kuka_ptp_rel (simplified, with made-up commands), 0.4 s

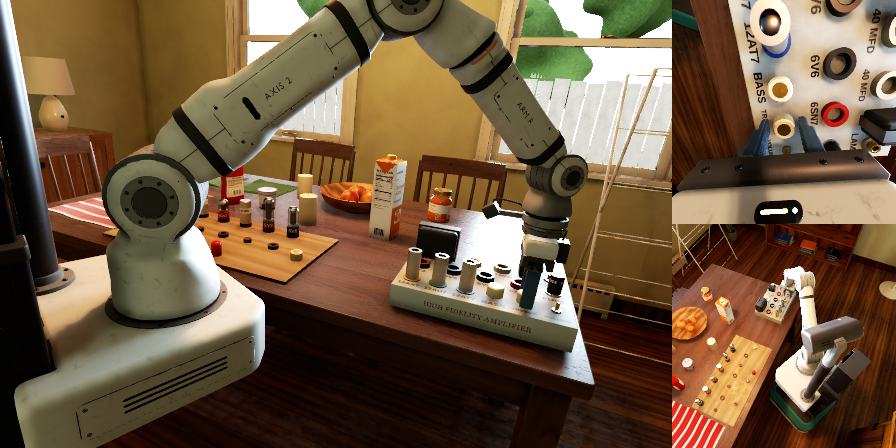R joints 31 44 89 0 47 35, 577 -310 68, 0 0 -100, 91 41 0, 41. Torso joints 437. Base. Camera -117 -536 400, 65 69 -32, 74 -67 6

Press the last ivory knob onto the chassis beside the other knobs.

PTP_REL {A1 -0.67, A2 -4.37, A3 1.00, A4 -0.02, A5 3.38, A6 0.68}
GRIP(46.1)
